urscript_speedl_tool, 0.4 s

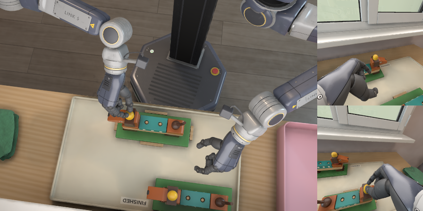R -87 850 238, 36 89 -29, -61 -1 -79, 0, tips 15 38 124, 16 56 125, 6 43 74, -10 40 66, -21 39 59. L 119 863 108, -58 81 8, 13 0 99, 30, tips 15 -16 124, 15 -79 126, 7 -43 74, -10 -40 66, -21 -39 60. Base. Camera 1053, 0 96 29, 100 0 0

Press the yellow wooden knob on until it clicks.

speedl(in_tool([-0.005, -0.001, 0.008, 0.00, 0.00, 0.00]), a=5) # right
rq_move(255) # right
set_thumb([0.000, 0.000, 0.000]) # right
set_index([0.000, 0.000, 0.000]) # right
set_middle([0.000, 0.000, 0.000]) # right
set_ring([0.000, 0.000, 0.000]) # right
set_little([0.000, 0.000, 0.000]) # right
speedl(in_tool([0.000, 0.000, 0.000, 0.00, 0.00, 0.00]), a=5) # left
rq_move(174) # left
set_thumb([0.000, 0.000, 0.000]) # left
set_index([0.000, 0.000, 0.000]) # left
set_middle([0.000, 0.000, 0.000]) # left
set_ring([0.000, 0.000, 0.000]) # left
set_little([0.000, 0.000, 0.000]) # left
set_base([0.000, 0.000, 0.000])
